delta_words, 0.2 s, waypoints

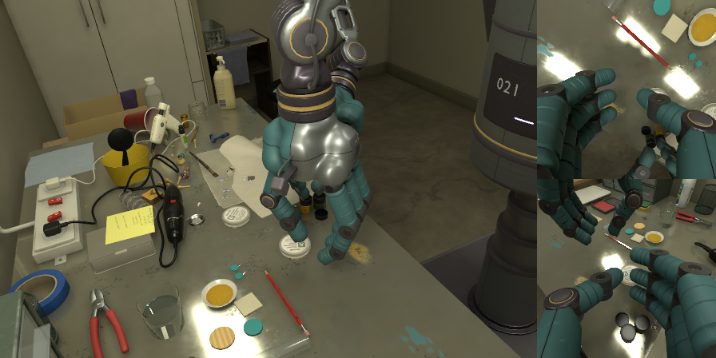R 38 492 729, -35 43 -83, -92 1 39, 10, tips 0 -20 232, 37 18 235, 0 18 234, -37 18 234. L 34 491 562, 1 100 0, -90 1 44, 33, tips 0 32 232, 37 -30 235, 0 -30 235, -37 -30 235. Camera 610, -6 55 83, 99 10 0

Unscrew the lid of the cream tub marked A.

R right 3 down 4 away 3 tipnear 5 ccw 2 tipleft 3 open 1t500500500i500500500m500500500r500500500 L left 21 down 22 away 43 tipleft 1 close 1t500500500i500500500m500500500r500500500
